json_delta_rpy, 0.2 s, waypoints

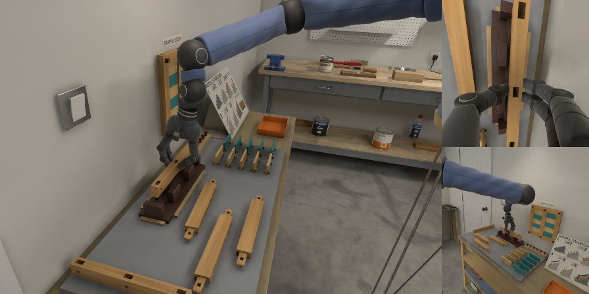R 857 -132 130, 24 0 -97, 97 1 24, 18, tips 0 -21 176, 15 19 177, -15 19 177. Base. Camera 492 643 637, 23 -85 -46, -96 -28 4

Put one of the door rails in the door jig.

{"arm": {"position": {"x": 0.5, "y": -1.2, "z": -5.6}, "rotation": {"roll": -0.9, "pitch": 2.9, "yaw": 0.0}, "grip": 0.02, "thumb": {"thumb_x": 0.0, "thumb_y": 23.2, "thumb_z": -10.2}, "index": {"index_x": 0.0, "index_y": -16.3, "index_z": -6.1}, "middle": {"middle_x": 0.0, "middle_y": -18.1, "middle_z": -7.1}}}
